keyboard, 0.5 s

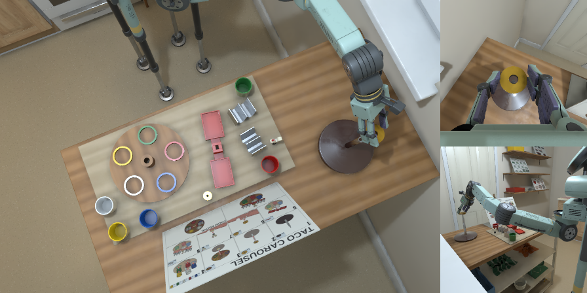R 433 883 196, 45 75 -48, -68 -6 -73, 53. Base. Camera 1120, 0 99 17, 100 0 0

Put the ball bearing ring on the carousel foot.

> f37 x9
